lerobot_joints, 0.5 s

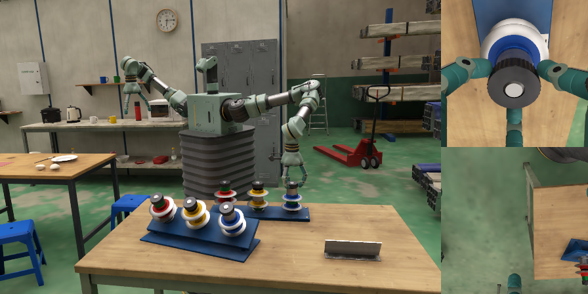R joints -28 134 56 111 -85 111 107, 373 -257 462, 0 0 -100, 0 100 0, 142, tips 0 -82 147, 71 41 147, -71 41 147. L joints 60 124 -93 120 -108 68 -141, 121 586 149, 0 0 -100, -47 -88 0, 51, tips 0 33 146, 30 -16 146, -29 -17 146. Torso joints 440. Base. Camera 1341 1415 647, -68 -70 -21, -71 70 -5
{"right_j1.pos": -28.4, "right_j2.pos": 133.6, "right_j3.pos": 55.6, "right_j4.pos": 111.2, "right_j5.pos": -84.8, "right_j6.pos": 110.9, "right_j7.pos": 106.6, "right_grip.pos": 100, "right_thumb_x.pos": 0.0, "right_thumb_y.pos": -81.8, "right_thumb_z.pos": 146.7, "right_index_x.pos": 70.7, "right_index_y.pos": 40.8, "right_index_z.pos": 146.7, "right_middle_x.pos": -70.7, "right_middle_y.pos": 40.8, "right_middle_z.pos": 146.7, "left_j1.pos": 60.4, "left_j2.pos": 123.9, "left_j3.pos": -92.5, "left_j4.pos": 119.9, "left_j5.pos": -107.5, "left_j6.pos": 68.1, "left_j7.pos": -141.3, "left_grip.pos": 36, "left_thumb_x.pos": 0.0, "left_thumb_y.pos": 33.2, "left_thumb_z.pos": 145.5, "left_index_x.pos": 29.5, "left_index_y.pos": -16.1, "left_index_z.pos": 146.3, "left_middle_x.pos": -28.9, "left_middle_y.pos": -17.0, "left_middle_z.pos": 146.1, "t1.pos": 439.6, "forward.pos": 0.0, "left.pos": 0.0, "turn_left.pos": 0.0}

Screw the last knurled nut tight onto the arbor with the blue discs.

{"right_j1.pos": -28.4, "right_j2.pos": 133.7, "right_j3.pos": 55.6, "right_j4.pos": 111.3, "right_j5.pos": -84.8, "right_j6.pos": 110.9, "right_j7.pos": 106.6, "right_grip.pos": 100, "right_thumb_x.pos": 0.0, "right_thumb_y.pos": -81.8, "right_thumb_z.pos": 146.7, "right_index_x.pos": 70.7, "right_index_y.pos": 40.8, "right_index_z.pos": 146.8, "right_middle_x.pos": -70.7, "right_middle_y.pos": 40.8, "right_middle_z.pos": 146.8, "left_j1.pos": 70.0, "left_j2.pos": 124.2, "left_j3.pos": -96.0, "left_j4.pos": 120.0, "left_j5.pos": -112.9, "left_j6.pos": 76.2, "left_j7.pos": -75.6, "left_grip.pos": 45, "left_thumb_x.pos": 0.0, "left_thumb_y.pos": 40.2, "left_thumb_z.pos": 146.5, "left_index_x.pos": 34.4, "left_index_y.pos": -20.2, "left_index_z.pos": 146.3, "left_middle_x.pos": -34.9, "left_middle_y.pos": -20.0, "left_middle_z.pos": 146.1, "t1.pos": 440.1, "forward.pos": 0.1, "left.pos": 0.0, "turn_left.pos": 0.0}
